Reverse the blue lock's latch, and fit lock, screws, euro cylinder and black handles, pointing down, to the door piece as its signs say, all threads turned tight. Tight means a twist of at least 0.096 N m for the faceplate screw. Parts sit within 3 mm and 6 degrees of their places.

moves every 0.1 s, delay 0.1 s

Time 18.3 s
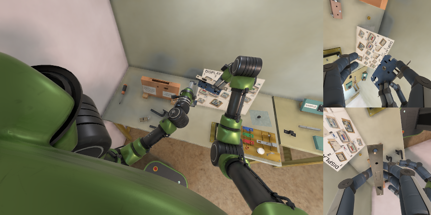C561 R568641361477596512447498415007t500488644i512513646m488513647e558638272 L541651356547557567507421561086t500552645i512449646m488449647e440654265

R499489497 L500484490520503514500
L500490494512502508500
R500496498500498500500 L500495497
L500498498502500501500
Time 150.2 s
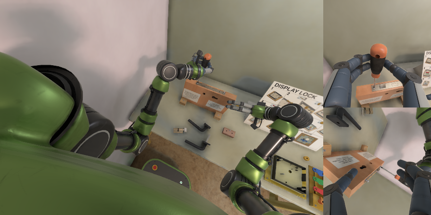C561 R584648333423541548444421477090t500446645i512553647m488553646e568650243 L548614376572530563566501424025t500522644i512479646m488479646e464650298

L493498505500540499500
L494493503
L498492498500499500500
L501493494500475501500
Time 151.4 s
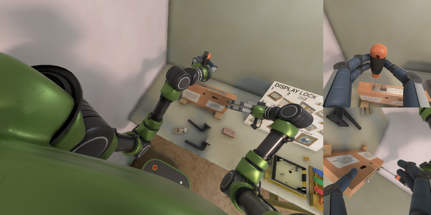C561 R584648332423541548444421477090t500446645i512553647m488553646e567650242 L548613375527532591596501471025t500522644i512479646m488479646e469652286

L507496496502452499500
L506496497502458499500
L504496497502466499500
L502496498501478499500
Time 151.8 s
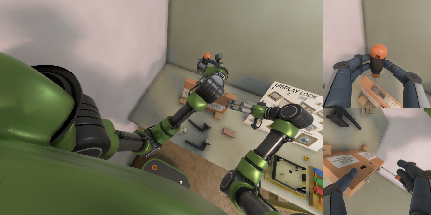C561 R584648332423541548444421477090t500446645i512553647m488553646e567650242 L549613375481531593598501520025t500522644i512479646m488479646e483647288

hold
L498498499500495500500
hold
hold
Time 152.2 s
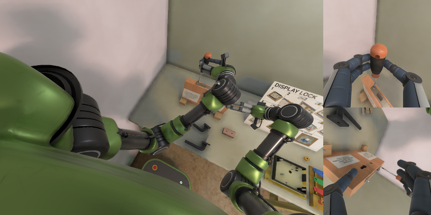C561 R584648332423541548444421477090t500446645i512553647m488553646e567650242 L550612374467530590594500534025t500522644i512479646m488479646e487645289

hold
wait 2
L498500499499500500500
L498503499
L498507499499502500500
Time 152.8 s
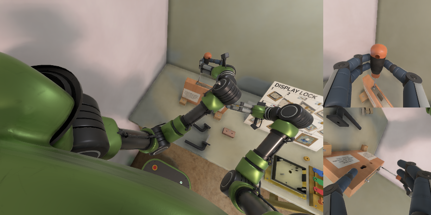C561 R584648332423541548444421477090t500446645i512553647m488553646e567650242 L550613374467531589594501534025t500522644i512479646m488479646e487645289

L496507499500514500500
L494505499500527500500
L492505500499538500500
L491505500499543500500
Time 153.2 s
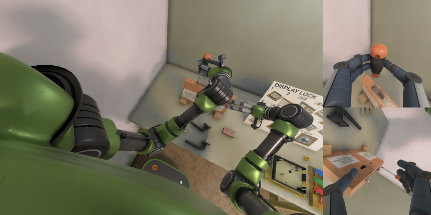C561 R584648332423541548444421476090t500446645i512553647m488553646e567650243 L549614375487531594599501513025t500521644i512479646m488479646e479649288

L491505501499546500500
L491505502500547500500t500472487
L492505502500547499500
L492505502500548499500
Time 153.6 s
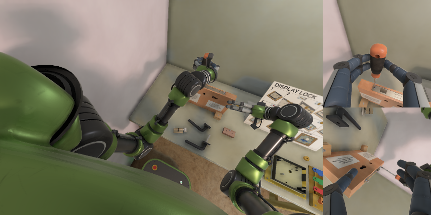C561 R584648333423541548444421477090t500446645i512553647m488553646e568650243 L548614376533531589593501464025t500522644i512479646m488479646e466653287

L493505504500552500500t500471486i500523491
L493505505500557500500
L493504507500557500500
L492504507499553499500
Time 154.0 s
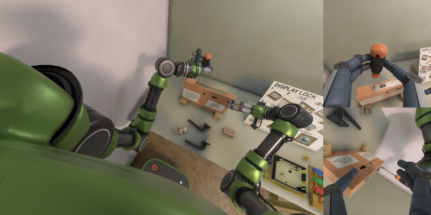C561 R584648333423541548444421477090t500446645i512553647m488553646e568650243 L548614376576531557559502419025t500521644i512479646m488479646e464650299

L493500505499540499500
L495496503
L498495498500499501500
L501496494500475501500
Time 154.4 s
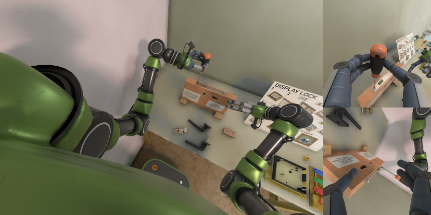C561 R584648332423541548444421477090t500446645i512553647m488553646e567650242 L547613376590531530531501405025t500521644i512479646m488479646e465645310

L503496491500458500500
L503497490500449500500
L503497491501447499500
L503497493501448499500
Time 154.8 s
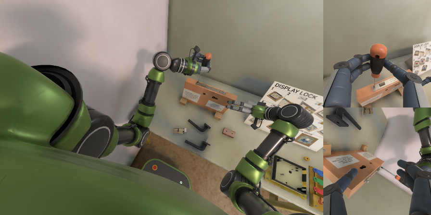C561 R584648332423541548443421477090t500446645i512553647m488553646e567650242 L548613376565533568572501431025t500521644i512479646m488479646e464651294

L504497494501450499500
L505496495501452499500
L506496495502452499500
L506496496502452499500
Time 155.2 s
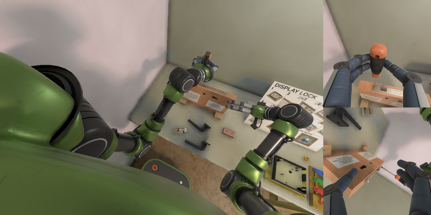C561 R584648332423541548444421477090t500446645i512553647m488553646e567650242 L548613375521533592597502478025t500521644i512479646m488479646e469652287

L507496496502452499500
L506496496502458499500
L505496497502465499500
L502496497501478499500
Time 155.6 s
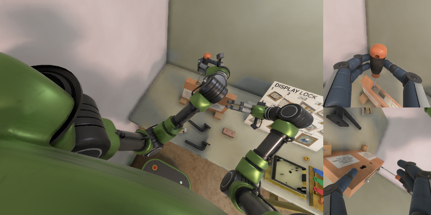C561 R584648332423541548444421477090t500446645i512553647m488553646e567650242 L549613375477532592597501524025t500521644i512479646m488479646e483647288

L500497498501488499500
hold
hold
hold
